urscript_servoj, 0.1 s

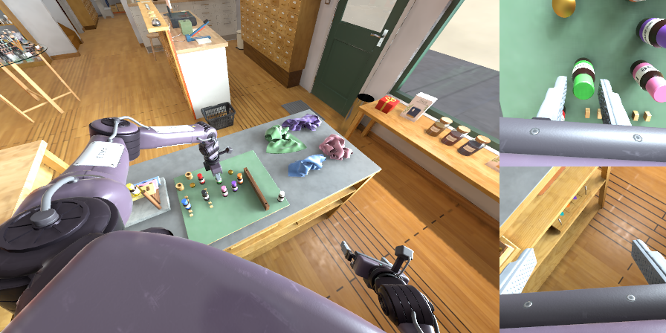R joints -46 19 7 136 -13 -49 28, 369 -260 193, 64 0 -77, 1 -100 0, 110. L joints 68 52 -100 68 -59 -2 66, 499 389 81, 0 0 -100, -65 -76 0, 36. Torso joints 889. Base. Camera 122 32 792, 55 25 -79, 41 -91 0
servoj([-0.8017, 0.3275, 0.1254, 2.3747, -0.2271, -0.8559, 0.4847]) # right
rq_move(0) # right
servoj([1.1894, 0.9016, -1.7505, 1.1784, -1.0310, -0.0392, 1.1490]) # left
rq_move(172) # left
set_torso([0.889])
set_base([0.000, 0.000, 0.0000])

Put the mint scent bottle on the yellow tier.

servoj([1.1895, 0.9003, -1.7507, 1.1765, -1.0317, -0.0379, 1.1482]) # left
rq_move(255) # left
set_base([0.000, 0.000, 0.0002])
